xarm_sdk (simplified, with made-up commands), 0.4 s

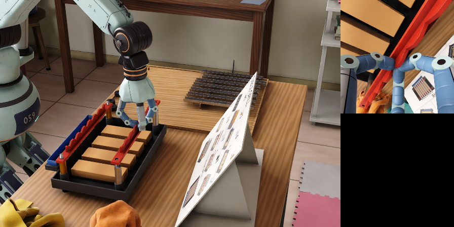R 547 -201 910, 5 -3 -100, 100 4 5, 1, tips 0 -11 132, 7 5 131, -4 5 131. Base. Camera 1010 -1247 1585, -30 82 -48, 94 33 -1
arm.set_servo_cartesian([547.2, -201.2, 910.3, 177.4, 1.6, 92.4])
arm.set_gripper_position(9)
arm.move_thumb(0.0, -11.4, 131.6)
arm.move_index(6.7, 5.1, 131.1)
arm.move_middle(-4.0, 4.9, 131.5)
base.move(0.0, 0.0, 0.0)

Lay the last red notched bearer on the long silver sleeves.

arm.set_servo_cartesian([546.7, -200.9, 905.0, 177.4, 1.6, 92.4])
arm.set_gripper_position(71)
arm.move_thumb(0.0, 5.9, 117.1)
arm.move_index(-13.8, -8.2, 108.5)
arm.move_middle(17.0, -10.0, 105.5)
